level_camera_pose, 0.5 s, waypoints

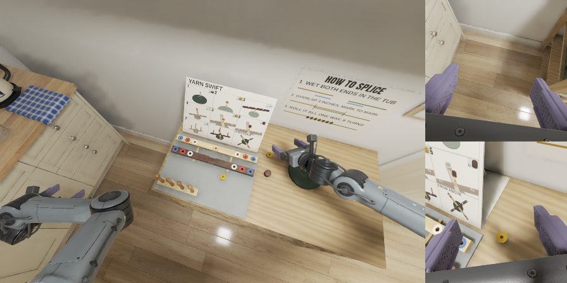R 311 704 313, -22 64 74, 96 0 29, 94. L -593 763 132, 3 74 67, 97 13 -18, 94. Camera 889, 0 90 43, 100 0 0
R578676328478564574596500529094 L352691283503574567597513482094

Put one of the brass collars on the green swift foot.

R574703334457564564583500556052
